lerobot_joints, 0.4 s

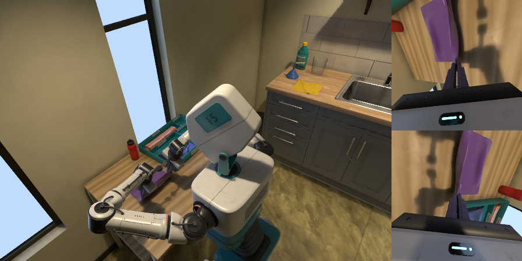R joints 106 18 -109 103 -101 71 -2, 502 -34 106, 38 1 -93, 93 0 38, 3. L joints 109 41 -114 115 76 -67 -12, 501 164 107, 38 0 -93, -93 -1 -38, 5. Torso joints 330. Base. Camera -289 524 1132, 55 -56 -62, -75 -66 -7
{"right_j1.pos": 105.6, "right_j2.pos": 17.7, "right_j3.pos": -109.1, "right_j4.pos": 103.2, "right_j5.pos": -101.4, "right_j6.pos": 70.7, "right_j7.pos": -1.8, "right_grip.pos": 2, "left_j1.pos": 109.3, "left_j2.pos": 40.8, "left_j3.pos": -114.4, "left_j4.pos": 115.1, "left_j5.pos": 76.0, "left_j6.pos": -67.1, "left_j7.pos": -12.1, "left_grip.pos": 4, "t1.pos": 329.6, "forward.pos": 0.0, "left.pos": 0.0, "turn_left.pos": 0.0}

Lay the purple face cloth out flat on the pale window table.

{"right_j1.pos": 104.2, "right_j2.pos": 17.4, "right_j3.pos": -111.0, "right_j4.pos": 110.2, "right_j5.pos": -106.3, "right_j6.pos": 71.0, "right_j7.pos": 6.7, "right_grip.pos": 0, "left_j1.pos": 108.1, "left_j2.pos": 42.4, "left_j3.pos": -117.0, "left_j4.pos": 122.5, "left_j5.pos": 70.2, "left_j6.pos": -66.8, "left_j7.pos": -4.8, "left_grip.pos": 5, "t1.pos": 329.7, "forward.pos": 0.0, "left.pos": 0.0, "turn_left.pos": 0.0}
